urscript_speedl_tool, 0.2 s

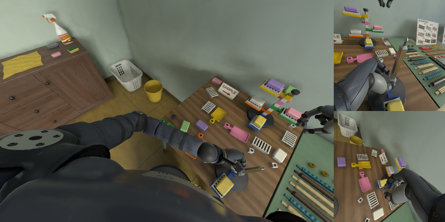R 498 369 167, 0 100 0, 5 0 100, 10, tips 15 34 124, 24 59 125, 6 59 126, -10 40 66, -22 39 59. L 327 559 45, 46 69 -55, -77 1 -63, 7, tips 16 -32 124, 15 -63 125, 7 -45 63, -10 -43 56, -22 -41 51. Base. Head 18 57. Camera 1468, 0 84 54, 100 0 0

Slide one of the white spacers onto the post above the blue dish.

speedl(in_tool([0.000, 0.000, 0.000, 0.00, 0.00, 0.00]), a=5) # right
rq_move(229) # right
set_thumb([0.000, 0.000, 0.000]) # right
set_index([0.000, 0.000, 0.000]) # right
set_middle([0.000, 0.000, 0.000]) # right
set_ring([0.000, 0.000, 0.000]) # right
set_little([0.000, 0.000, 0.000]) # right
speedl(in_tool([-0.087, 0.005, 0.087, 0.00, 0.00, 0.00]), a=5) # left
rq_move(255) # left
set_thumb([0.000, 0.000, 0.000]) # left
set_index([0.000, 0.000, 0.000]) # left
set_middle([0.000, 0.000, 0.000]) # left
set_ring([0.000, 0.000, 0.000]) # left
set_little([0.000, 0.000, 0.000]) # left
set_base([0.000, 0.000, 0.00])
set_head([0.00, 0.00])
